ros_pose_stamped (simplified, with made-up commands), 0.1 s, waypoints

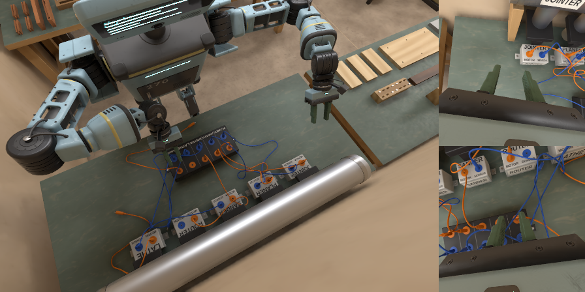R 419 -113 161, 54 -1 -84, -2 -100 0, 27. L 525 463 200, 61 -11 -79, -18 -98 0, 44. Base. Camera 725 -94 935, -34 19 -92, 45 89 2
right_pose: {position: {x: 0.4187, y: -0.1126, z: 0.1614}, orientation: {x: 0.960, y: -0.008, z: 0.281, w: 0.001}}
right_gripper: {position: 0.0266}
left_pose: {position: {x: 0.5252, y: 0.4629, z: 0.1998}, orientation: {x: 0.941, y: -0.085, z: 0.325, w: 0.028}}
left_gripper: {position: 0.0441}
base: {forward: 0.0000, left: 0.0000, turn_left: 0.000}

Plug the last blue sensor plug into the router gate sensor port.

right_pose: {position: {x: 0.4349, y: -0.1384, z: 0.1555}, orientation: {x: 0.958, y: -0.016, z: 0.287, w: 0.003}}
left_pose: {position: {x: 0.5248, y: 0.4630, z: 0.1999}, orientation: {x: 0.940, y: -0.087, z: 0.327, w: 0.029}}
base: {forward: 0.0002, left: -0.0001, turn_left: 0.000}
